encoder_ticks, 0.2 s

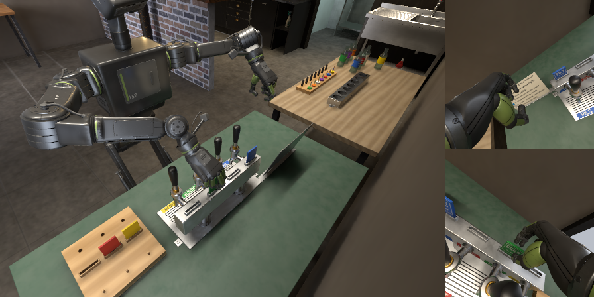R joints 102 28 -106 95 -115 57 -107, 576 -54 1013, 2 11 -99, 99 11 4, 22, tips 15 28 124, 24 65 125, 6 66 126, -10 41 65, -22 40 58. L joints 97 64 -72 112 75 -87 48, 486 287 1139, 0 -1 -100, -100 -3 0, 17, tips 17 -24 106, 17 -70 108, 6 -43 74, -10 -40 66, -21 -40 59. Torso joints 439. Base. Camera 903 -372 1590, -49 54 -69, 72 70 3
3213,2372,843,3128,735,2695,836,22,15,28,124,24,65,125,6,66,126,-10,41,65,-22,40,58,3156,2781,1232,3325,2899,1057,2593,17,17,-24,106,17,-70,108,6,-43,74,-10,-40,66,-21,-40,59,439,0,0,2048

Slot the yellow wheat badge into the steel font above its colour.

3237,2380,857,3129,768,2711,812,20,15,31,124,24,64,125,6,64,125,-10,40,66,-21,39,59,3156,2781,1232,3325,2899,1057,2594,18,17,-23,106,17,-70,107,6,-43,74,-10,-40,66,-21,-40,59,439,0,0,2048
